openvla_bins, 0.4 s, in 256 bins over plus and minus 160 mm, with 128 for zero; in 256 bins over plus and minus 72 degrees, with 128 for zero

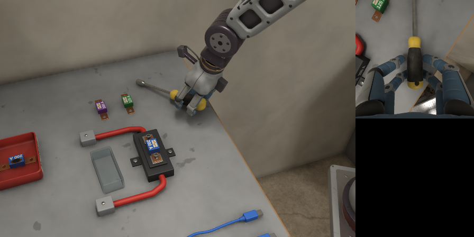R 35 -41 1013, -27 53 80, 61 -55 57, 37, tips 18 -28 148, 18 25 148, -18 16 147, -18 -16 147. Base. Camera 715, 0 -71 -70

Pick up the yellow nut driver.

114 84 99 129 127 129 75 128 128 128 128 128 128 128 126 127 128 128 128 128 128 128
